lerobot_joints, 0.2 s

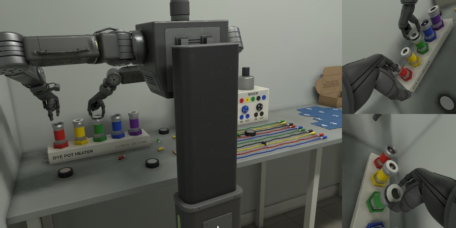R joints 68 -10 -86 65 54 -52 22, 494 234 183, 0 0 -100, 54 84 0, 26, tips 12 13 104, 12 66 105, 5 37 53, -8 35 47, -18 35 43. L joints 79 105 -97 119 93 -36 -15, 382 421 236, 0 0 -100, -91 42 0, 34, tips 13 -7 104, 13 -71 106, 5 -37 62, -8 -34 56, -18 -33 50. Torso joints 897. Base. Camera -825 452 528, 88 -40 -27, -43 -90 -4
{"right_j1.pos": 67.8, "right_j2.pos": -9.9, "right_j3.pos": -86.5, "right_j4.pos": 64.8, "right_j5.pos": 53.6, "right_j6.pos": -52.4, "right_j7.pos": 22.4, "right_grip.pos": 33, "right_thumb_x.pos": 12.5, "right_thumb_y.pos": 12.6, "right_thumb_z.pos": 104.5, "right_index_x.pos": 12.4, "right_index_y.pos": 65.6, "right_index_z.pos": 105.2, "right_middle_x.pos": 5.3, "right_middle_y.pos": 37.3, "right_middle_z.pos": 52.9, "right_ring_x.pos": -8.0, "right_ring_y.pos": 35.3, "right_ring_z.pos": 47.4, "right_little_x.pos": -18.2, "right_little_y.pos": 34.8, "right_little_z.pos": 42.8, "left_j1.pos": 78.6, "left_j2.pos": 104.6, "left_j3.pos": -97.1, "left_j4.pos": 118.9, "left_j5.pos": 93.0, "left_j6.pos": -36.4, "left_j7.pos": -15.2, "left_grip.pos": 43, "left_thumb_x.pos": 12.6, "left_thumb_y.pos": -7.0, "left_thumb_z.pos": 104.4, "left_index_x.pos": 12.6, "left_index_y.pos": -71.0, "left_index_z.pos": 105.7, "left_middle_x.pos": 5.4, "left_middle_y.pos": -36.7, "left_middle_z.pos": 62.5, "left_ring_x.pos": -8.2, "left_ring_y.pos": -33.7, "left_ring_z.pos": 55.7, "left_little_x.pos": -17.9, "left_little_y.pos": -32.9, "left_little_z.pos": 50.3, "t1.pos": 897.4, "forward.pos": 0.0, "left.pos": 0.0, "turn_left.pos": 0.0}

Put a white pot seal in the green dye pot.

{"right_j1.pos": 67.6, "right_j2.pos": -10.0, "right_j3.pos": -86.6, "right_j4.pos": 64.6, "right_j5.pos": 53.4, "right_j6.pos": -52.1, "right_j7.pos": 22.4, "right_grip.pos": 14, "right_thumb_x.pos": 13.4, "right_thumb_y.pos": 25.5, "right_thumb_z.pos": 102.5, "right_index_x.pos": 13.7, "right_index_y.pos": 52.7, "right_index_z.pos": 103.2, "right_middle_x.pos": 5.3, "right_middle_y.pos": 37.3, "right_middle_z.pos": 52.9, "right_ring_x.pos": -8.1, "right_ring_y.pos": 34.6, "right_ring_z.pos": 48.0, "right_little_x.pos": -17.9, "right_little_y.pos": 34.8, "right_little_z.pos": 42.8, "left_j1.pos": 78.6, "left_j2.pos": 104.6, "left_j3.pos": -97.2, "left_j4.pos": 118.9, "left_j5.pos": 93.1, "left_j6.pos": -36.4, "left_j7.pos": -15.3, "left_grip.pos": 42, "left_thumb_x.pos": 12.8, "left_thumb_y.pos": -6.7, "left_thumb_z.pos": 104.5, "left_index_x.pos": 12.6, "left_index_y.pos": -71.2, "left_index_z.pos": 105.7, "left_middle_x.pos": 5.4, "left_middle_y.pos": -37.3, "left_middle_z.pos": 62.2, "left_ring_x.pos": -8.2, "left_ring_y.pos": -33.7, "left_ring_z.pos": 55.8, "left_little_x.pos": -17.7, "left_little_y.pos": -33.1, "left_little_z.pos": 49.6, "t1.pos": 897.4, "forward.pos": 0.0, "left.pos": 0.0, "turn_left.pos": 0.0}
